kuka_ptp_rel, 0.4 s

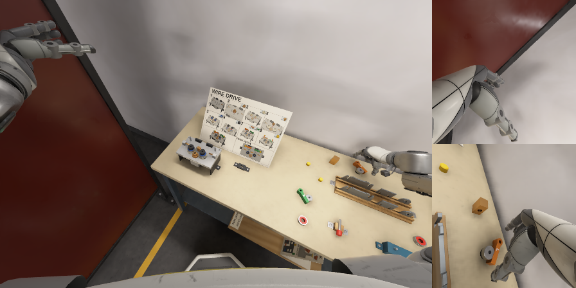R joints 24 70 -74 45 7 18 67, 541 -756 54, 6 -24 -97, 98 20 1, 67, tips 9 -6 133, 17 108 136, 7 47 80, -11 43 71. L joints 24 73 12 144 -147 76 -41, 552 288 635, 83 -55 -10, -56 -82 -7, 104, tips 9 10 133, 25 -112 135, 6 -113 135, -11 -113 131. Torso joints 889. Base. Camera 131 -6 781, 62 -3 -78, -5 -100 0

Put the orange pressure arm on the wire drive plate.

R: PTP_REL {A1 0.31, A2 -0.21, A3 -0.50, A4 -0.52, A5 -0.18, A6 0.27, A7 0.12}
R: GRIP(66.4)
L: PTP_REL {A1 0.15, A2 -0.02, A3 -0.12, A4 -0.09, A5 0.00, A6 0.02, A7 -0.04}
